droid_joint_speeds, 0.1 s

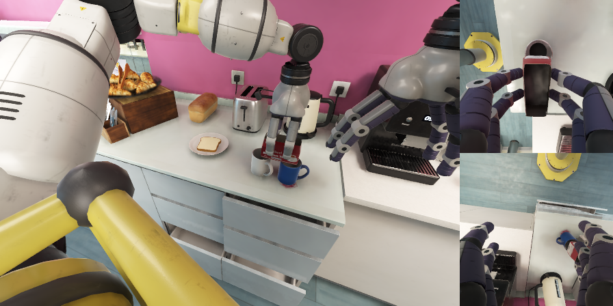R joints 118 11 -94 79 -63 96 131, 675 0 1177, 0 0 -100, -46 89 0, 202, tips 29 -117 235, 29 116 235, -29 116 235, -29 -116 235. L joints -51 147 55 96 -59 78 68, 704 281 1055, 0 0 -100, 95 32 0, 61, tips 29 43 234, 29 -43 234, -29 -43 234, -29 43 234. Torso joints 592. Camera 137 55 1470, 61 51 -61, 64 -77 0

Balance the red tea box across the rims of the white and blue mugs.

[0.00, -0.01, 0.00, -0.01, 0.00, 0.00, -0.01, 0.00, 0.000, 0.000, 0.000, 0.000, 0.000, 0.000, 0.000, 0.000, 0.000, 0.000, 0.000, 0.000, -0.02, 0.00, -0.03, 0.03, -0.02, -0.06, 0.01, 0.77, 0.000, 0.000, 0.000, 0.000, 0.000, 0.000, 0.000, 0.000, 0.000, 0.000, 0.000, 0.000, 0.000]
